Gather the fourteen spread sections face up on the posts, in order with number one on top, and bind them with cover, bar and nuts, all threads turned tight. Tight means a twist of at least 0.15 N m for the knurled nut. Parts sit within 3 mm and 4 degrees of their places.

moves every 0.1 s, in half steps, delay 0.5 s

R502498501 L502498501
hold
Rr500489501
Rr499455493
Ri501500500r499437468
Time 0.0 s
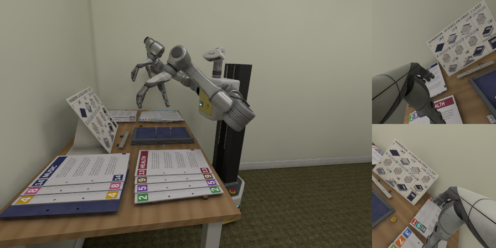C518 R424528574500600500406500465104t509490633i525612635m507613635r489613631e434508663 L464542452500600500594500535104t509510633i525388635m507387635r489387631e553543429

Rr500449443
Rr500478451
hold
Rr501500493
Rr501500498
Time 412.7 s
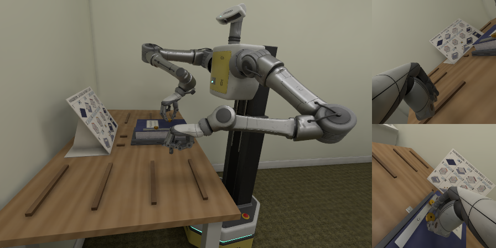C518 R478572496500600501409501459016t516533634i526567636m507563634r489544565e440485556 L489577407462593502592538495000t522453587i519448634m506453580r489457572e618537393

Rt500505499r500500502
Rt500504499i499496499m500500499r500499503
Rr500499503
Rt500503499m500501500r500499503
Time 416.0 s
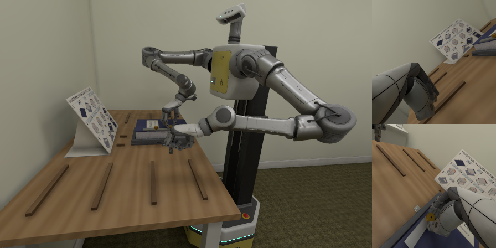C518 R479580493501600500411501454017t516532634i526567636m507564635r489545564e441491553 L488577407462593502592538495000t522453587i519448634m506453580r489457572e618537393

R503500502499554502500t501509498i499493498
R505500504499560502500t500506498i499494498m500498499r500500497e518528454
R505498504502560501500t500505499i499495499m500499500r500500498e520496442
R506498502502558501500t500503500i499495499r500500499e524472433
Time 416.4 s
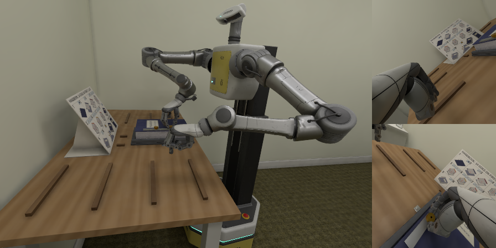C518 R479580493501600500411501454017t516532634i526567636m507564635r489544568e441491553 L488577407462593502592538495000t522453587i519448634m506453580r489457572e618537393

R506498502502560501500m499500500r500500501e524464437
R503500502500560500500e521478453
R503500502500560500500t500502499i499495498m500500499r500499502e516490467
R504498501501558498500m501500500r500499502e512494474
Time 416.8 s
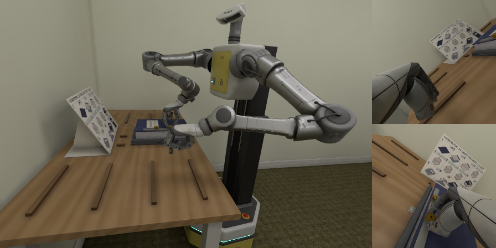C518 R480580494501600499400501493016t516533634i526567636m507563635r489545565e443497547 L488576407462593502592538495000t522453587i519448634m506453580r489457572e618537393

R504498501501558498500t500501499i499496499r500499503e513494477
R506498502500558500500t500502499e512500481
R504498501500558500500t500505499i499494498m500498499r500500501
R504500501501558498500r500501498e502508494
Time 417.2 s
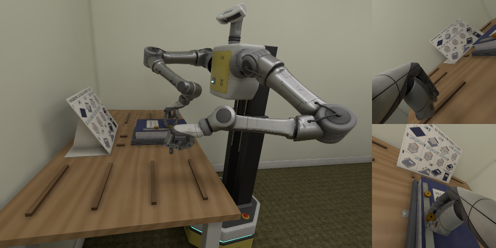C518 R480580494500600499405500531016t516533635i526567636m506564635r489545565e448492535 L489577407462593502592538495000t522453587i519448634m506453580r489457572e618537393

R504500501500558500500t500505499e505496491
R504498498500558500500t500506499i498493499m500499500r500500497
R503498500498558499500t501507498i498493498m500498499r500501497
R503498500498558499500t500506499
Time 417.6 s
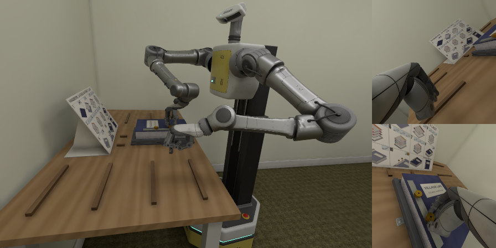C518 R481580494500600499432500573017t516533634i526568636m507564635r489544568e451490530 L488576407462593502592538495000t522453587i519448634m506453580r489457572e618537393

R503498500500558500500t500504499i499493498m499500500r500501498
R503500500500558500500t500503499i499494498m500502501r500499500
R503498500498558499500t501502500i499495499m500501501r500499501
R503498500498558499500r500499503
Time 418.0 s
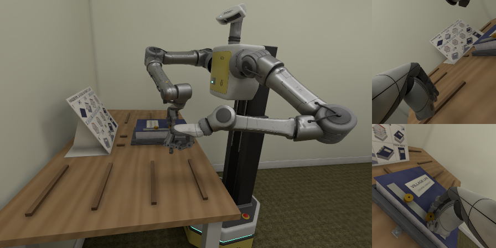C518 R482580493500600500471500596015t516534634i526568636m507562635r489544565e451492530 L489577407462593502592538495000t522453587i519448634m506453580r489457572e618537393

R503500500500560500500
R501500498500560500500t501502499i499496499m500501500r500500503
R500500500498558499500
R500500500498558499500t501502499r500500502
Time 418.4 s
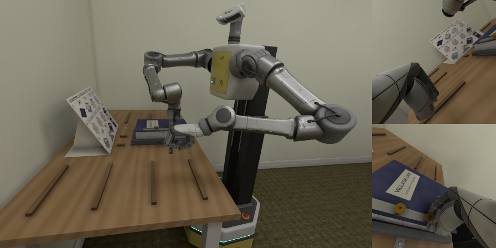C518 R482580492499600500515500599015t516534634i527567636m507563635r489545563e449498534 L488577407462593502592538495000t522453587i519448634m506453580r489457572e618537393

R500498500498558499500t501502500
R498498499498558499500t501504500i499496499m500499500
R497498500498558499500t501506499r500500499
R497498500500558500500t501505499r500500498
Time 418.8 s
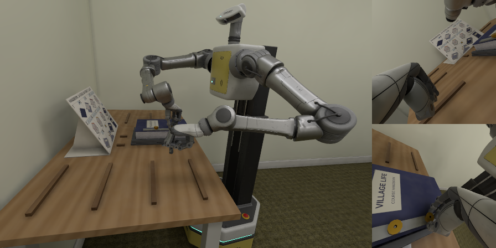C518 R482580492499600500552500585016t516533635i527567636m507563635r489544566e446503542 L488576407462593502592538495000t522453587i519448634m506453580r489457572e618537393

R498500503500558500500t501503499
R498500503497558500500
R498498506497558500500t501502499i499497499m500501500r500500501
R498498506500560500500
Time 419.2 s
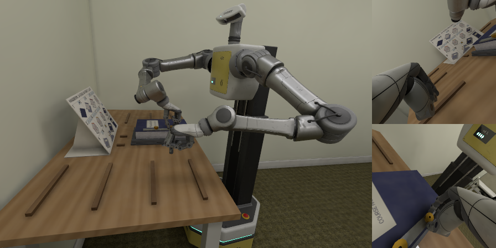C518 R482580491500600500587500550016t516533635i526567636m507563635r489544568e443506551 L489577407462593502592538495000t522453587i519448634m506453580r489457572e618537393

R499500504500560500500r500500502
R499500504498558499500
R498498506497558500500t501508498i500497499m500498499r500499500
R499498507499558502500t502510498i500496499m500497499r500500497
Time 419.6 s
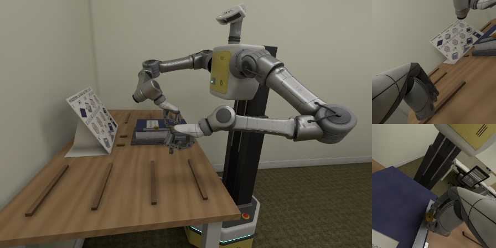C518 R481580490500600500600500507016t516532634i526566636m507563635r489544566e441509563 L488577407462593502592538495000t522453587i519448634m506453580r489457572e618537393

R501500506500558500500t502510498i499495499
R501500506498558499500r500500497
R502498507497558500500t501508498r500501497
R504498508499558502500t501506499i500497499m500501501
